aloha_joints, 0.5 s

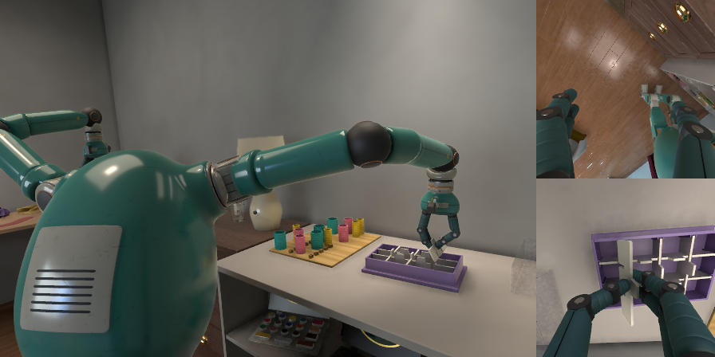R joints 116 132 -116 73 112 -78 -101, 215 -743 93, 3 4 -100, 50 87 5, 0, tips 0 -2 140, 12 12 148, -12 11 148. L joints 32 124 12 107 -52 97 -60, 376 379 300, 0 0 -100, 0 -100 0, 126, tips 0 75 145, 12 -74 147, -12 -74 147. Torso joints 407. Base. Camera -668 -456 404, 98 18 -12, 17 -98 -7
[0.557, 2.172, 0.215, 1.862, -0.915, 1.701, -1.048, 1.00, 0.000, 0.075, 0.145, 0.012, -0.074, 0.147, -0.012, -0.074, 0.147, 2.021, 2.311, -2.019, 1.267, 1.950, -1.366, -1.767, 0.00, 0.000, -0.002, 0.140, 0.012, 0.012, 0.148, -0.012, 0.011, 0.148, 0.407, 0.000, 0.000, 0.000]

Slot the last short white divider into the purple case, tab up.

[0.549, 2.173, 0.214, 1.864, -0.916, 1.694, -1.050, 1.00, 0.000, 0.075, 0.145, 0.012, -0.074, 0.147, -0.012, -0.074, 0.147, 2.058, 2.322, -2.028, 1.298, 1.916, -1.375, -1.734, 0.00, 0.000, -0.003, 0.143, 0.012, 0.006, 0.145, -0.012, 0.006, 0.145, 0.409, 0.000, 0.000, 0.000]
